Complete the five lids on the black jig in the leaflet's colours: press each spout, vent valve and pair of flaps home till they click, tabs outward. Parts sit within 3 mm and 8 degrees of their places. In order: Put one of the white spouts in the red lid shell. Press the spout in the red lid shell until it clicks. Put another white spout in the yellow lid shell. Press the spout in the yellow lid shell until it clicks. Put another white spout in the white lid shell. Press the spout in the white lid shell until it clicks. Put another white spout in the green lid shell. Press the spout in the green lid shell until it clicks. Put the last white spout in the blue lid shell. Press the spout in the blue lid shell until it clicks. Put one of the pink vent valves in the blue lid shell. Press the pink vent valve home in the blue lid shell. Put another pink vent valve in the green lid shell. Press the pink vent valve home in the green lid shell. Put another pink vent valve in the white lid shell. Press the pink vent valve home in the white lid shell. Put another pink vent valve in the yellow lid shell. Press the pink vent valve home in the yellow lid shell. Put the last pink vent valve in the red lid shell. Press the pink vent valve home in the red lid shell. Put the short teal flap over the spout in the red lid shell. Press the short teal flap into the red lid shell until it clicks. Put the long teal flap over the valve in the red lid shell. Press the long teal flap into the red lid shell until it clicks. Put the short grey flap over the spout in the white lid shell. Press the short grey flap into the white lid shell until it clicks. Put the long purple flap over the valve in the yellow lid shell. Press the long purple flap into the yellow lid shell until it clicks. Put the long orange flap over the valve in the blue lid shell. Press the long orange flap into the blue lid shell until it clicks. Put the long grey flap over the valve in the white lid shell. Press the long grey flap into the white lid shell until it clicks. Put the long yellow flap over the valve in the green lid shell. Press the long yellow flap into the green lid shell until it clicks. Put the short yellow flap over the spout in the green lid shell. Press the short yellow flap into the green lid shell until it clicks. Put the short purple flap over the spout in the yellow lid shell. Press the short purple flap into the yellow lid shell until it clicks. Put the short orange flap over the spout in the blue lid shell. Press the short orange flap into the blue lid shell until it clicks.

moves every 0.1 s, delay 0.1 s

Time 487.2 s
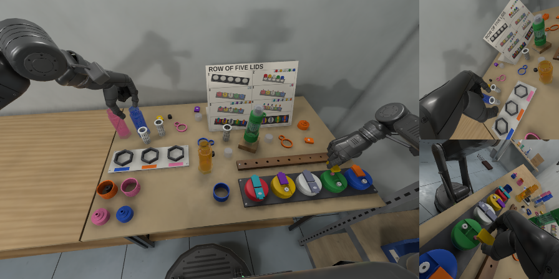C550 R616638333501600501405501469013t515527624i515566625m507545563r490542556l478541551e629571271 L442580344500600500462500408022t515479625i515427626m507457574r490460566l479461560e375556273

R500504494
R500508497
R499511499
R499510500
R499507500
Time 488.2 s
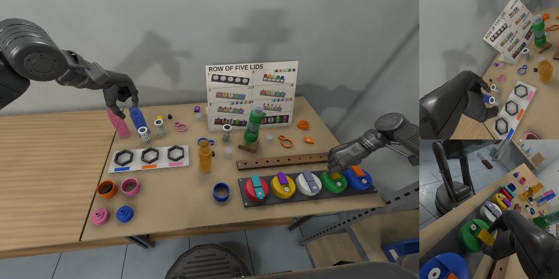C550 R617644330500600501405501470014t515527624i515566625m507545563r490542556l478542551e629573270 L442580344500600501462500408022t515479625i515427626m507457574r490460566l479461560e375556273

Rt500499500i500501500m500500501r500499500l500499500
Rt500498500i500502500
Rt500498500i500503500
Rt501495500i500506500m500500501r500500501l501500501
Rt501495500i500507501m500499505r500499502l501498503
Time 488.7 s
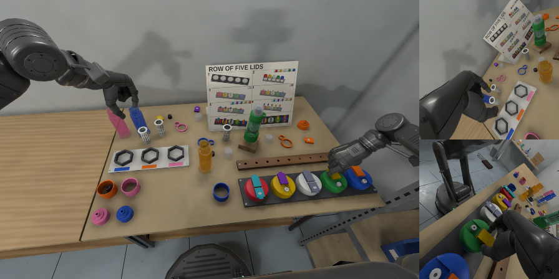C550 R617644330500600501405501470018t514523624i515569625m507545564r490541556l478541551e629573270 L442580344500600500462500408022t515479625i515427626m507457574r490460566l479461560e375556273

Rt501495500i500507501m500499507r500499505l501499505
Ri500506501m500499507l500499503
Rt500500501m500500505l500500502
Rt500501500i500505500r500500502l500500502
Rm499500502r500500502
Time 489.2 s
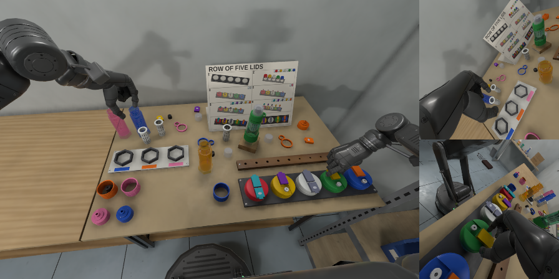C550 R617644330500600501405500470025t515519625i515574625m507543573r490540562l478539556e629573270 L442580344500600500462500408022t515479625i515427626m507457574r490460566l479461560e375556273

Rr500500502l501500502
Ri500501501r500500504l501500503
Rt500504499i500497500r500500503l501500502
R499496499t500510499i501491499m500500498r500500499l500500499
R499488499t501515497i502486497m501500497r500500497l500500497
R504484501t500496501i500501501m500501501r500500501l500500501
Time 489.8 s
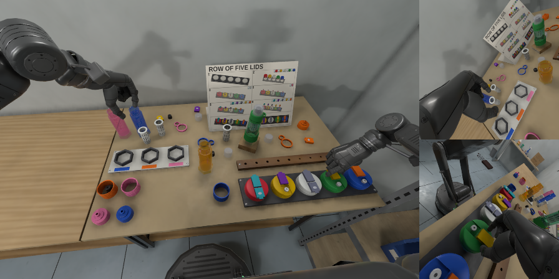C550 R617643330500600500405500470015t515526623i516570625m506543573r490540564l479539558e629572269 L442580344500600500462500408022t515479625i515427626m507457574r490460566l479461560e375556273

R508488503i499506501m500500502r500500502l500500502
Rm500500502
R502499501
hold
hold
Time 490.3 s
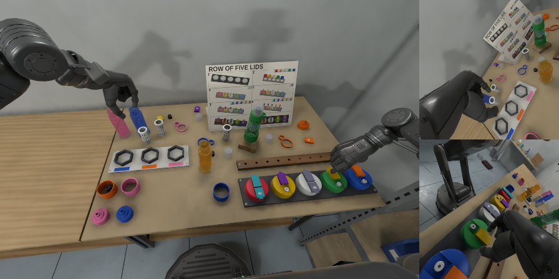C550 R620640331500600501405501470023t515520625i515573625m506543574r490540566l478539560e629572270 L442580344500600500462500408022t515479625i515427626m507457574r490460566l479461560e375556273

hold
R502498500
R506497502
R509499503
R509501503
R505505502
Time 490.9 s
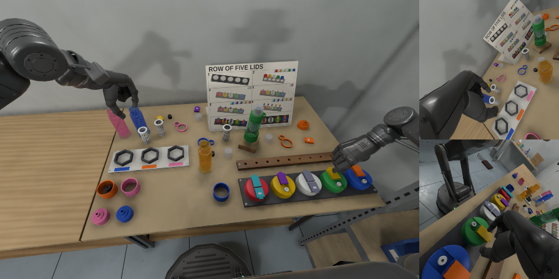C550 R622640332500600501405500470023t515520625i515573625m506543574r490540566l478539560e628573272 L442580344500600501462500408022t515479625i515427626m507457574r490460566l479461560e375556273

R502507500
R499509499
R499508499500500500500
R499508499
Ri500501501
